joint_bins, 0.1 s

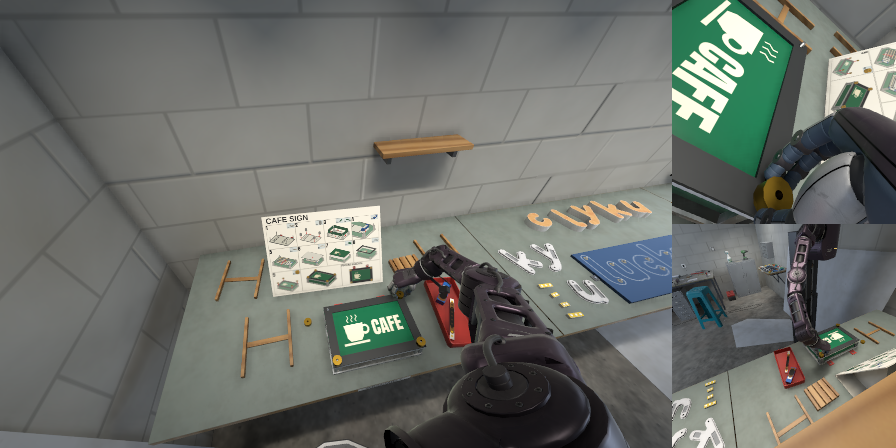R joints 34 52 -57 31 -51 64 66, 406 -435 896, 0 0 -100, 48 88 0, 19, tips 12 22 104, 21 53 106, 5 55 105, -8 35 49, -18 34 44. Torso joints 878. Base. Head -28 42. Camera 125 -43 1606, 66 -34 -67, -47 -89 0

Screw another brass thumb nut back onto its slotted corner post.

119 136 131 146 133 112 144 14 128 128 128 128 128 128 128 128 128 128 128 128 128 128 128 128 128 128 128 128 128
